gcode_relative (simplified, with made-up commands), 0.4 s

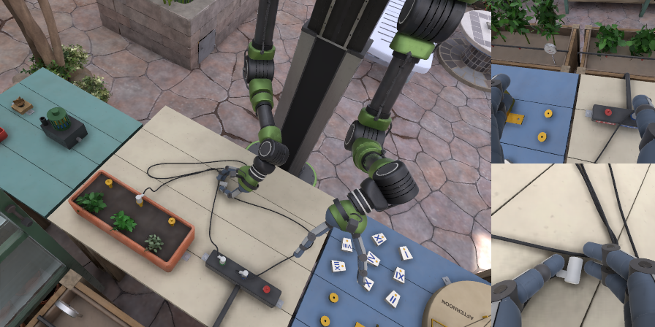R 495 -81 21, 18 -69 -71, -76 -55 34, 20, tips 0 -18 144, 12 19 146, -12 19 147. L 676 304 302, 75 19 -63, 13 -98 -14, 126, tips 0 75 145, 12 -74 147, -12 -74 147. Base. Camera 1002 154 1006, -53 -18 -83, -51 85 14

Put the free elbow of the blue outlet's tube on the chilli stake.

T1 G91 G1 X0.0 Y0.0 Z0.0 A0.0 B0.0 C0.0 S12.9
T1 M100 (thumb) 0.0 3.7 0.0
T1 M100 (index) 0.0 -4.9 -0.3
T1 M100 (middle) 0.0 -5.5 -1.0
